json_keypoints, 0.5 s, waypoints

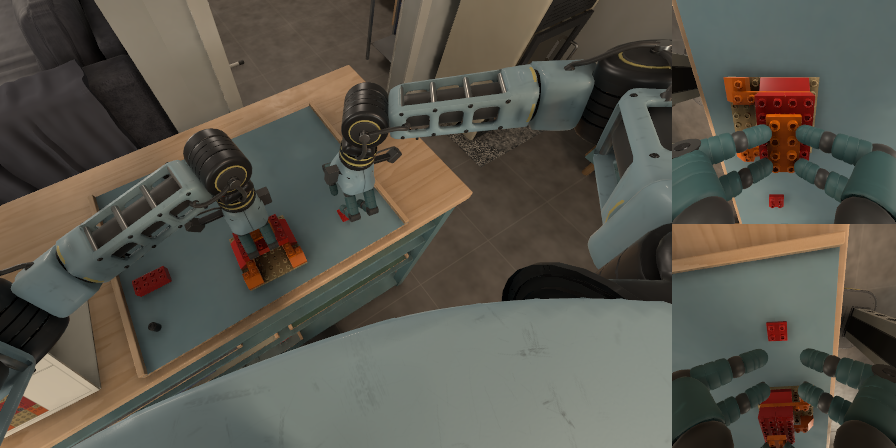R 410 -146 915, -1 10 -99, -100 -9 0, 27, tips 19 -21 109, 19 22 109, -19 21 109, -19 -21 109. L 404 43 907, 1 0 -100, 99 16 1, 20, tips 19 18 109, 19 -18 109, -19 -18 109, -19 18 109. Base. Head -19 63. Camera 114 -22 1446, 43 -15 -89, -33 -95 0
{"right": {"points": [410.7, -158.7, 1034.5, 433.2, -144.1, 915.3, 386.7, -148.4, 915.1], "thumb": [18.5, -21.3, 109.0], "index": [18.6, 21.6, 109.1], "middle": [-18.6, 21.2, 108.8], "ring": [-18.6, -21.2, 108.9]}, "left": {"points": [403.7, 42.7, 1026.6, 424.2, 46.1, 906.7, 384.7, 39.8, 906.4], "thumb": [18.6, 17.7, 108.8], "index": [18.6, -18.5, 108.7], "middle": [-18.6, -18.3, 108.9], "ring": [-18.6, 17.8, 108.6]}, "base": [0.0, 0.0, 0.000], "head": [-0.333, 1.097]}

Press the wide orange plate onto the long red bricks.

{"right": {"points": [415.1, -151.6, 1013.7, 442.8, -135.9, 894.4, 384.7, -142.2, 894.4], "thumb": [18.5, -27.2, 112.0], "index": [18.6, 27.6, 112.0], "middle": [-18.6, 27.2, 111.8], "ring": [-18.6, -27.1, 111.8]}, "left": {"points": [407.6, 38.9, 1013.2, 418.9, 42.8, 893.1, 394.3, 38.8, 893.3], "thumb": [18.7, 14.8, 107.2], "index": [18.6, -14.5, 106.8], "middle": [-18.6, -14.1, 106.6], "ring": [-18.6, 13.9, 106.7]}}
